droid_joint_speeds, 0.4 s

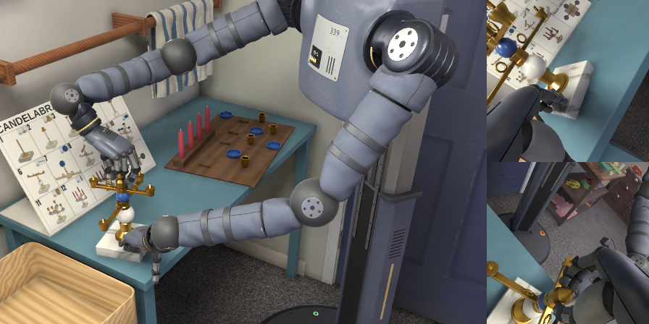R joints 60 22 -59 50 89 -105 -120, 546 -184 212, 0 0 -100, -81 59 0, 25, tips 15 27 124, 24 66 125, 6 66 125, -10 40 66, -21 39 60. L joints 31 0 -42 49 67 -46 -77, 527 -66 32, 13 -16 -98, -13 98 -17, 96, tips 15 12 123, 21 -105 124, 4 -107 126, -13 -107 122, -28 -104 102. Torso joints 848. Base. Camera 735 935 882, -36 -79 -49, -91 40 3

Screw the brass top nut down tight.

[0.00, -0.01, 0.00, -0.01, -0.01, 0.00, 0.00, 0.78, 0.000, 0.009, 0.000, 0.000, -0.008, 0.000, 0.000, -0.005, 0.000, 0.000, 0.000, 0.000, 0.000, 0.000, 0.000, 0.00, 0.00, 0.00, 0.00, 0.00, 0.00, 0.00, 0.00, 0.000, 0.000, 0.000, 0.000, 0.000, 0.000, 0.001, -0.001, -0.003, 0.000, 0.000, 0.000, 0.000, 0.000, 0.000, 0.000, 0.000, 0.000, 0.000]
